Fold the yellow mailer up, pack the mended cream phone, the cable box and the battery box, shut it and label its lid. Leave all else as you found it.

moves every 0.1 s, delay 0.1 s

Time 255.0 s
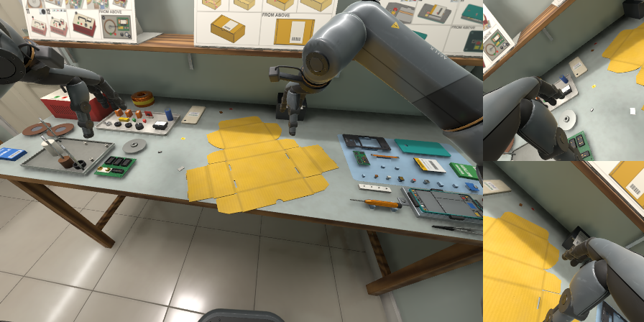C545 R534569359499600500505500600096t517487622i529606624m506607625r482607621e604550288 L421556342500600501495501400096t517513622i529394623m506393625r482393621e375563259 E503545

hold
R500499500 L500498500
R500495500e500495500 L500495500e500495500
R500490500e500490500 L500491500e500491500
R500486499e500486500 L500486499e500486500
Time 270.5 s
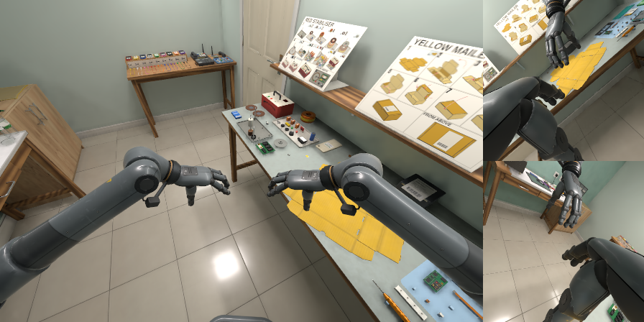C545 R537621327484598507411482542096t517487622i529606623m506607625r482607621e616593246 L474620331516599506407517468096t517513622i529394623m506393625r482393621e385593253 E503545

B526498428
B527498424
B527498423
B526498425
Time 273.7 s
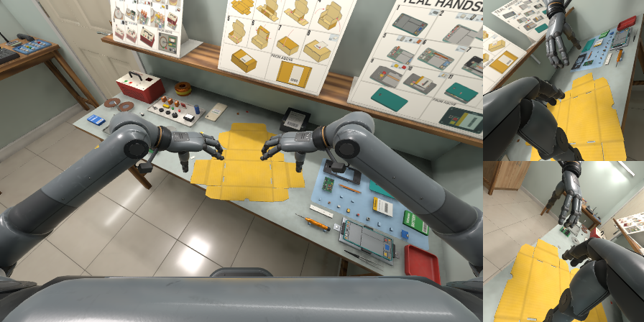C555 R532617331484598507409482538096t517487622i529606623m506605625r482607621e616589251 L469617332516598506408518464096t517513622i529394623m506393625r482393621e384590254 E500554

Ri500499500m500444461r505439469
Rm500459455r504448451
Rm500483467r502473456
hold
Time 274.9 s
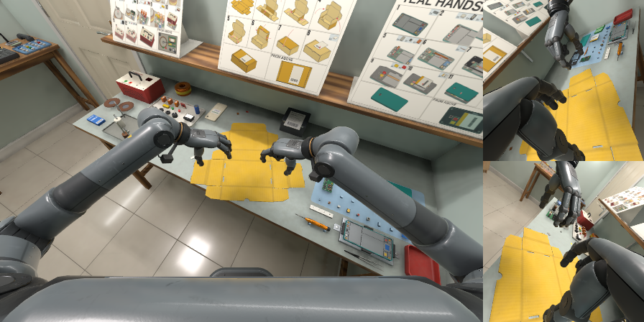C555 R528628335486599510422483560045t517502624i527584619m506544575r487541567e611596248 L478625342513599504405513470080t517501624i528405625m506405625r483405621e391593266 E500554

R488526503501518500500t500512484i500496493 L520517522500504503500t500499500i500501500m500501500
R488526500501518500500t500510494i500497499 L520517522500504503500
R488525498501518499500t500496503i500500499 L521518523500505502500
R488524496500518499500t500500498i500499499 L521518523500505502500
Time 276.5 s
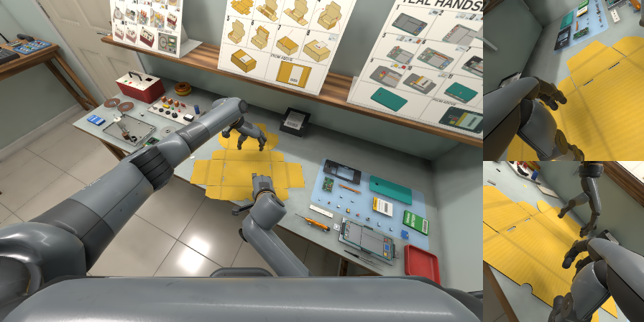C555 R515657323501599515505485599029t518515608i527577609m506544575r487540567e565622218 L510653378499600499400499495077t517500624i528407625m506406625r483406621e447586303 E500554

hold
L500500500
R501502500 L501502501
R503508501 L502509502
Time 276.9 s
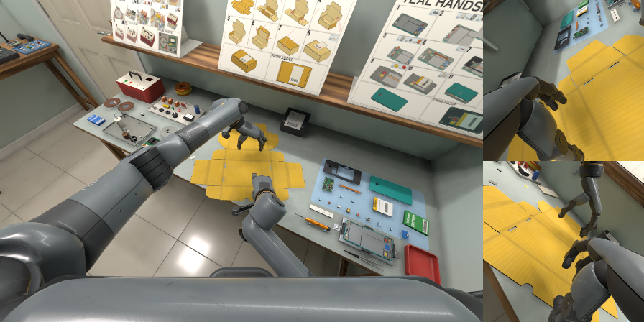C555 R515657323501599515505485599029t518515608i527577609m506544575r487540567e565622218 L510653378499600500400499495077t517500624i528407625m506406625r483406621e447586303 E500554

R505514501501501500500 L502516503
R506517501 L503518503
R505515501 L503515503
R503508501 L502509501
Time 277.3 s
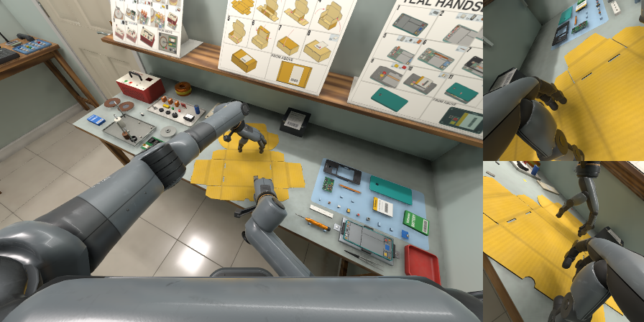C555 R517663324501599516506484599029t518515608i527577609m506544575r487540567e566622217 L511660379499600500400499495077t517500624i528407625m506406625r483406621e455584303 E500554

R501502500
hold
hold
hold
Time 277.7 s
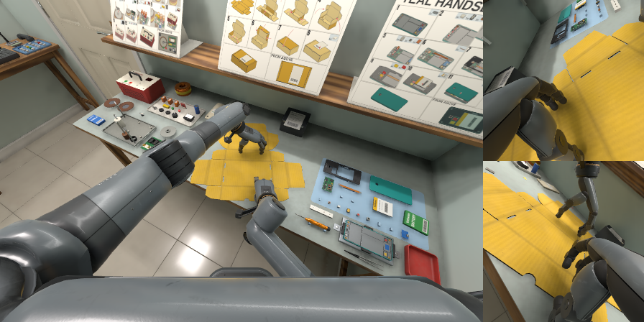C555 R518664324501599516506484599029t518515608i527577609m506544575r487540567e566622217 L512661379499600500400499495077t517500624i528407625m506406625r483406621e461581304 E500554

L500500500
L500502500
L499505499
L500504499
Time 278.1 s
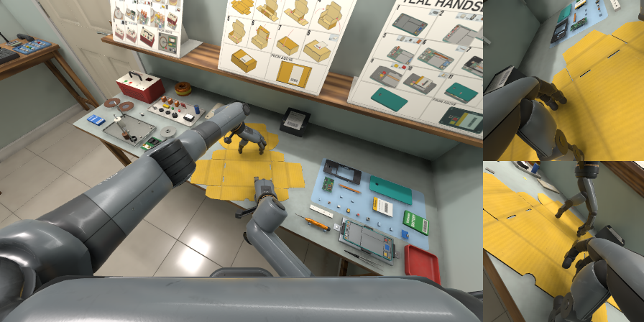C555 R518664324501599516506484599029t518515608i527577609m506544575r487540567e566622217 L512662379499600500400499495077t517500624i528407625m506406625r483406621e461581304 E500554

L500502500
hold
L500500500
hold
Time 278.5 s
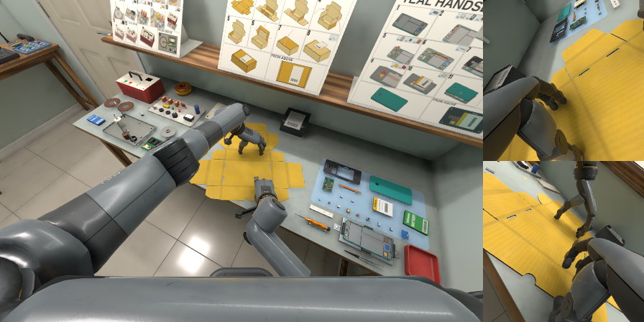C555 R518664324501599516506484599029t518515608i527577609m506544575r487540567e566622217 L511663379499600500400499495077t517500624i528407625m506406625r483406621e463580304 E500554

hold
R500501500 Le503496500
R500503500
R500505500
R500505500
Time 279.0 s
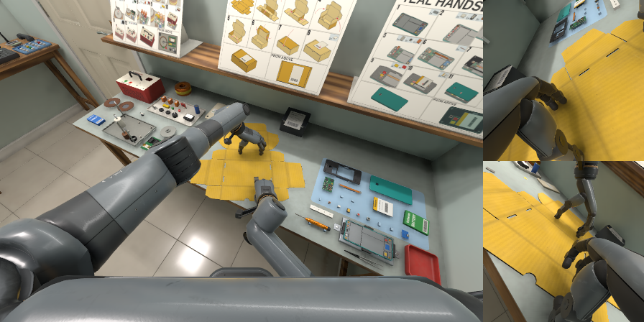C555 R518665324501599516506484599029t518515608i527577609m506544575r487540567e566622217 L512663379499600500400499495077t517500624i528407625m506406625r483406621e464578304 E500554

R500505500
R500506500
R500506500
hold
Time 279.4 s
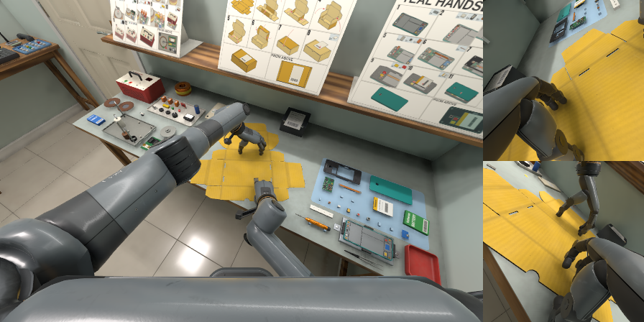C555 R518667324501599516506484599029t518516608i527577609m506544575r487540567e566622217 L512663379499600500400499495077t517500624i528407625m506406625r483406621e464578304 E500554

R500500500 L500501500
hold
hold
hold
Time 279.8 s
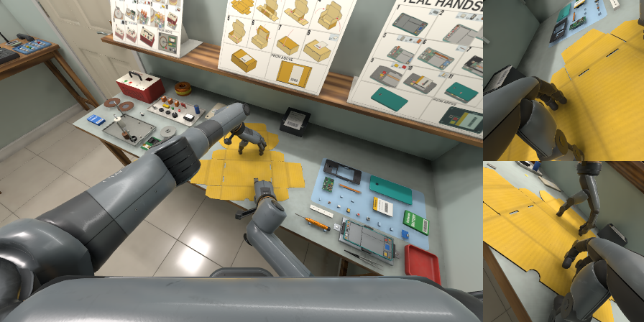C555 R518667324501599516506484599028t517516608i527577609m506544575r487540567e566622218 L512663379499600500400499495077t517500624i528407625m506406624r483406621e464579304 E500554

Rt500499500
hold
R500500501 L500502499e496503500
R501500503 L500503499e495503499
R501500505
R500500506
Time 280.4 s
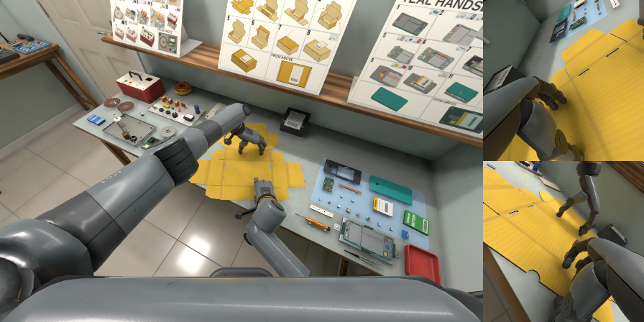C555 R518667325501599516506484599029t517515608i527577609m506544575r487540567e566622218 L512663379500600500400500495077t517500624i528407625m506406624r483406621e463579304 E500554

R500500507
R501500507
R501500507t500501500
R500500507 Lm500500501
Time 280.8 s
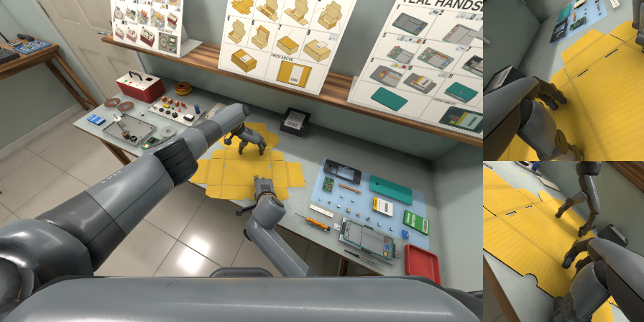C555 R518667327501599516506484599030t517514608i527577609m506544575r487540567e566623220 L512663379500600500400500495077t517500624i528407625m506406624r483406621e463579304 E500554

R500501507
R500501508 Lm500500501
R500501507t500502499
R500501505
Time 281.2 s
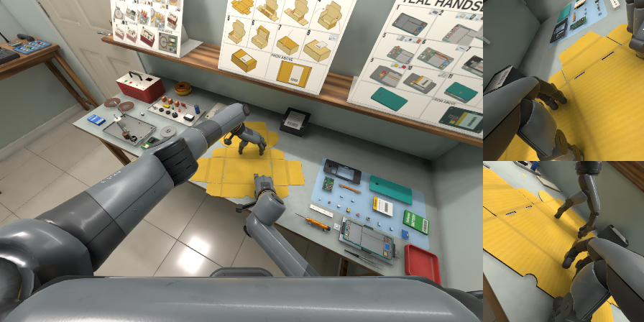C555 R518667330501599516506484599030t517514608i527577609m506544575r487540567e565623223 L512663379500600500400500495077t517500624i528407625m506405625r483406621e463579305 E500554

hold
R501500503
hold
Rt499502499
R500500503
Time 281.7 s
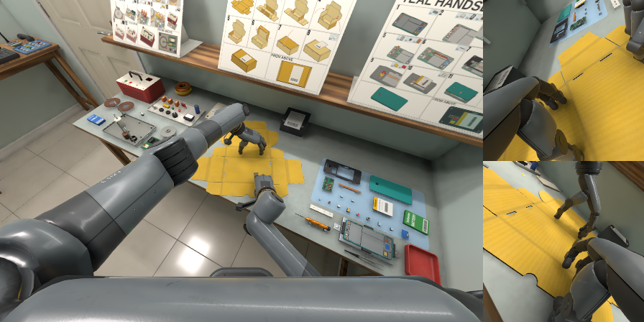C555 R518667330501599516506484599029t518515608i527577609m506544575r487540567e565623223 L512663379500600500400500495077t517500624i528407625m506405625r483406621e463579304 E500554

R500500504 Lm500501501
R501500504
hold
R501500503
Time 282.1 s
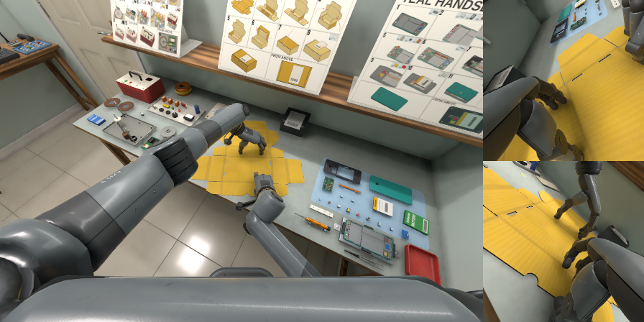C555 R518667331501599516506484599029t517515608i527577609m506544575r487540567e565623224 L512663379500600500400500495077t517500624i528407625m506405625r483406621e463579304 E500554

Lm500501500
hold
R500500502
hold
R500499501499500500500 Lm500502500
R500498501
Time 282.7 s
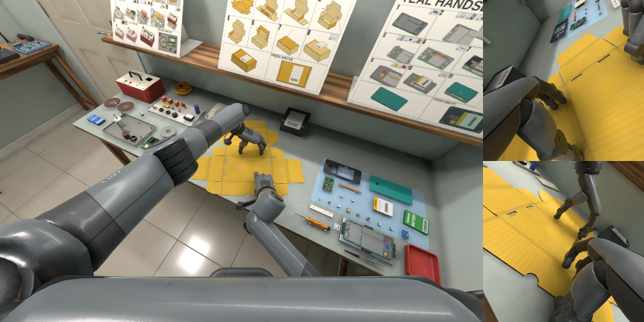C555 R518667331501599516506484599029t517515608i527577609m506544575r487540567e565623224 L512663379500600500400500495077t517500624i528407625m506405624r483406621e463579304 E500554

R499496503498500500500t500501500
R500494504498500500500 Lm500502501
R500492505497500500500
R500491505496500500500t500501499
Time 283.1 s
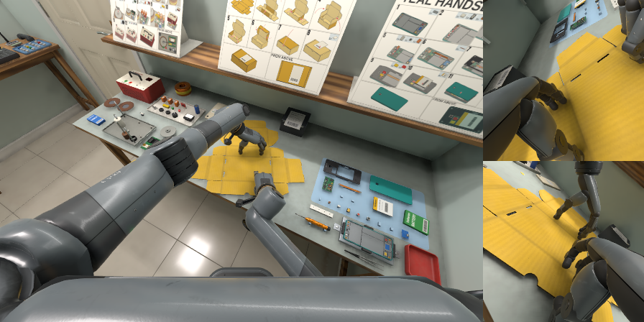C555 R518665331501599512506488599029t517515608i527577609m506544575r487540567e564623225 L512663379500600500400500495077t517500624i528407625m506406624r483406621e463579304 E500554

R500489505496500500500
R500489505495500500500t500499500
R500487506495500500500 Lm500500501
R500487507494500500500
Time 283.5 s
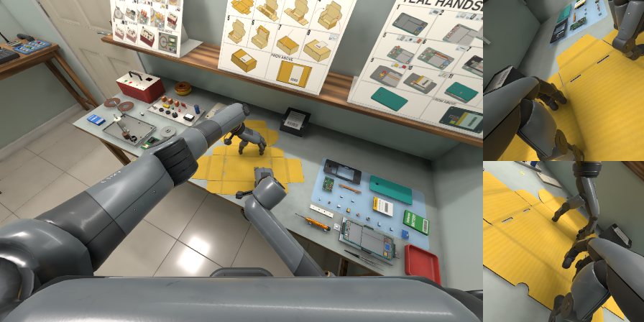C555 R518660333500600506506494600028t517516607i527577609m506544575r487540567e563624229 L512663379500600500400500495077t517500624i528407625m506407625r483406621e463579304 E500554

R500487508494500501500
R500486509493500501500
R501486510493500500500
R501486511494500500500
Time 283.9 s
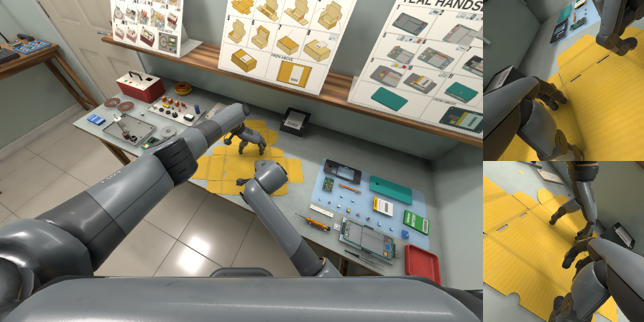C555 R518654336499600496506504600029t517515608i527577609m506544575r487540567e560624236 L512663379500600500400500495077t517500624i528407625m506406625r483406621e463579304 E500554

R501488511494500500500
R500489510494500500500 L499503499
R500491510495500500500 Lm500499500
R501493508496500500500
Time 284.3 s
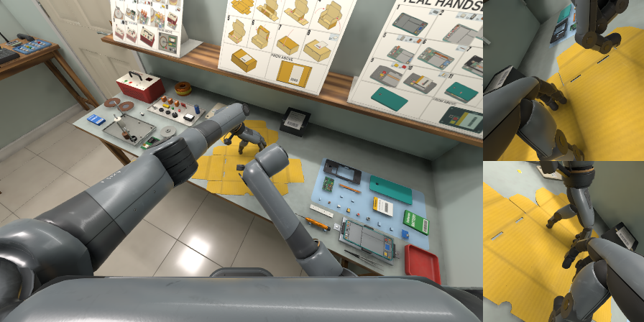C555 R518649340499599487506513599029t517515608i527577609m506544575r487540567e557624244 L512663379500600500400500495077t517500624i528407625m506406625r483406621e463579304 E500554

R501496505
R500499502499500500500
hold
hold
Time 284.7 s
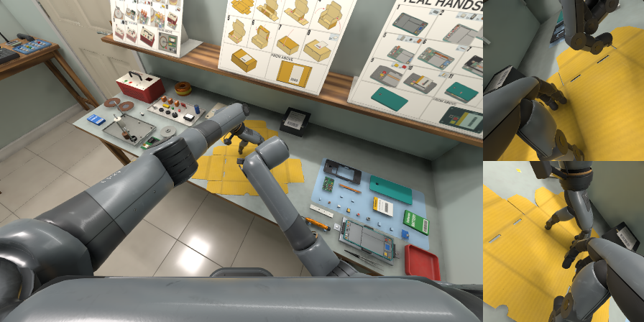C555 R519648342499599484506516599029t517515608i527577609m506544575r487540567e555623248 L512663379500600500400500495077t517500624i528407625m506406624r483406621e463579304 E500554

R502502487504500500500e518502487 Le497503499
R504504473507500500500e534502475 L499504499e502501499
R505504467507500500500e530500467 Le505499499
R505505469508500500500e520498462 Lm500500501
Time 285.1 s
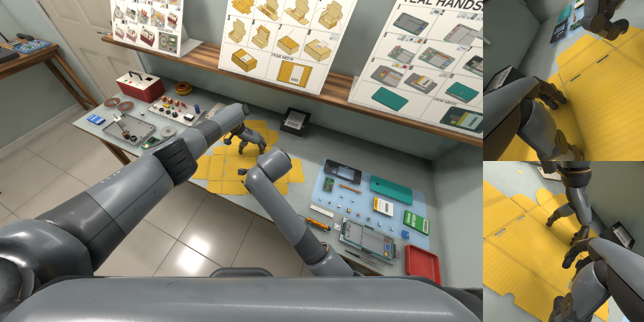C555 R520648335499600491506509599029t517515608i527577609m506544575r487540567e563624243 L512663379501600500400501495077t517500624i528407625m506406624r483406621e463579304 E500554

R502512476511500499500e517496461
R499518483514500499500e516494463
R499520485515500499500e515492464 L499504499
R500521486516500500500e513491466
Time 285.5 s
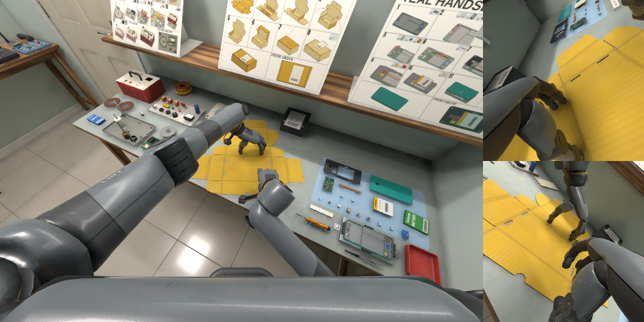C555 R520654325501600510506490599029t517515608i527577609m506544575r487540567e571623226 L512663379501600500400501495077t517500624i528407625m506406624r483406621e463579304 E500554

R500524490516499500500e509491472
R500525494515499500500e505493480 Lm500499502
R499517498509499500500e502495490
R500507500e501498497
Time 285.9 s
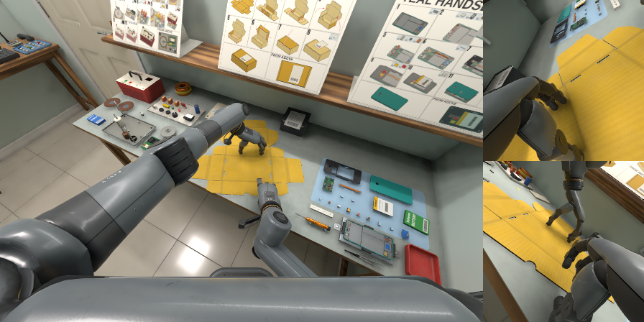C555 R520663322502595531505469595029t517515608i527577609m506544575r487540567e574619214 L512663379501600500400501495077t517500624i528407625m506407625r483406621e463579305 E500554

R501502501e500499500 Lm500498501
Re500499500
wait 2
Lm500497500
R501501502
hold
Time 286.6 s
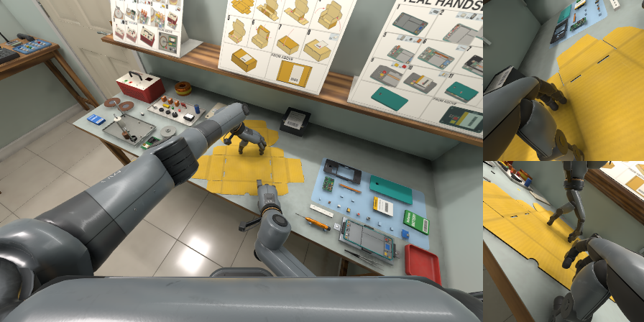C555 R520664322502595532505468594029t517515608i527577609m506544575r487540567e575619214 L512663379501600501400501495077t517500624i528407625m506407625r483406621e463579305 E500554

hold
R500500501
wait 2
R500501500
R500501499 L500504497e488508499 B502500500
R500500498 L500505496 B503500500
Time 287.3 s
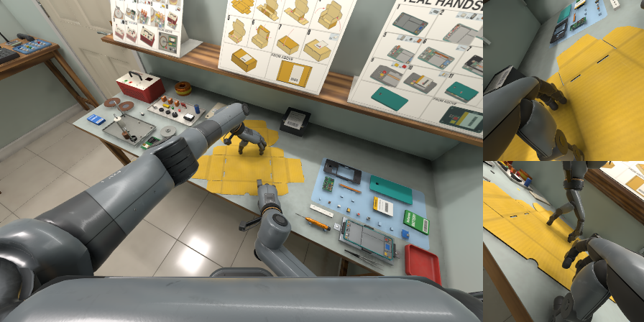C555 R520664322502595532505468594029t517515608i527577609m506544575r487540567e575619214 L512663379501600500400501495077t517500624i528407625m506406624r483406621e463579304 E500554

R500501498 L499505495m500497501 B503500500
R500501497 L499505495 B504500500
R500500496 L500505494 B505500500
R501500496 L500505493 B505500500
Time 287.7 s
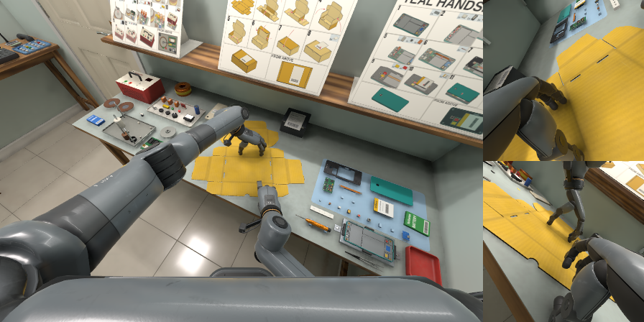C555 R520664321502595532505468594029t517515608i527577609m506544575r487540567e575619213 L512663378500600501400501495077t517500624i528407625m506406624r483406621e455584304 E500554

R501501495 L500505493 B505500500
R500500494 L500505492 B506500500
R500500494 L500505492 B507500500
R500501494 L500505492 B507500500
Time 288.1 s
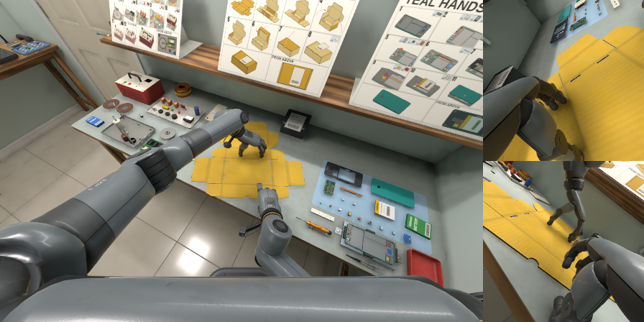C555 R520664318502595532505468594029t517515608i527577609m506544575r487540567e575618210 L512663375500600501400500495077t517500624i528407625m506406624r483406621e449587303 E500554

R500501494 L500505492 B507500500
R501500494 L500505491m500496501 B507500500
R501500494 L500505492 B506500500
R500501494 L500505492 B506500500
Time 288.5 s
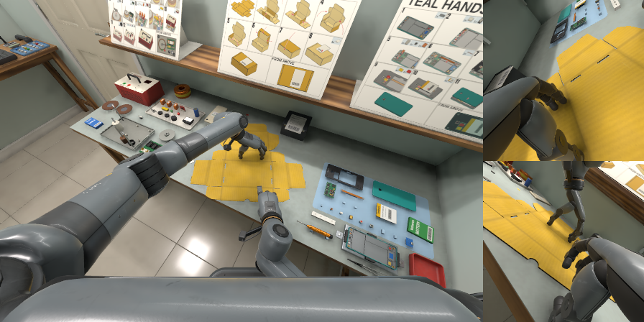C555 R520664315502595532505468594029t517515608i527577609m506544575r487540567e576617208 L512663372500600501400500495077t517500624i528407625m506406624r483406621e444589301 E500554

R500500494 L500505492 B506500500
R500500495 L500505492 B506500500
R500501495 L500505493 B506500500
R500501495 L500505493 B505500500
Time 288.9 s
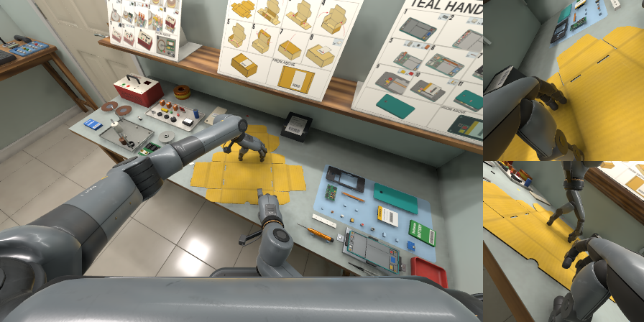C555 R520664312502595532505468594029t517515608i527577609m506544575r487540567e576616206 L511663369500600501400500495077t517500624i528407625m506406625r483406621e440591300 E500554

R500500496 L500505494 B504500500
R500500497 L500505495 B504500500
R501500498 L500505495
R501501499 B502500500
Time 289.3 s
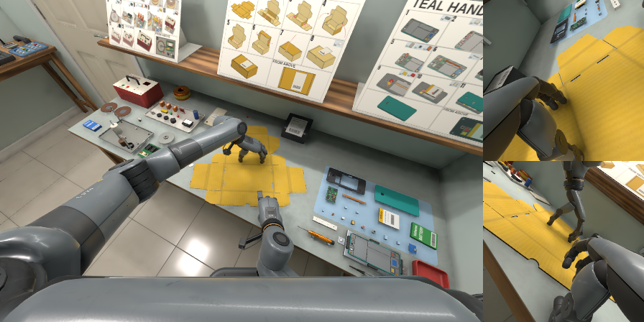C555 R520664310502595532505468594029t517515608i527577609m506544575r487540567e576615204 L511663367500600501400500495077t517500624i528407625m506406625r483406621e438592299 E500554

L500505497
R500500500
L500507498
L500509498
